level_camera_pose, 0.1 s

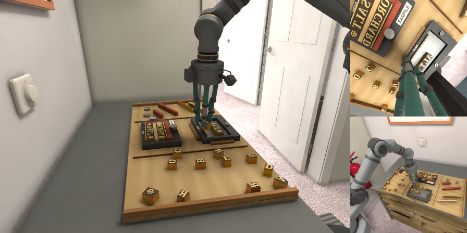R 88 293 700, -3 100 7, 8 -7 99, 31. Base. Camera 1182, -1 37 93, 100 3 0
R522573425497600507508493599031 B500500500

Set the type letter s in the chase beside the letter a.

R527574436498599514544489589027
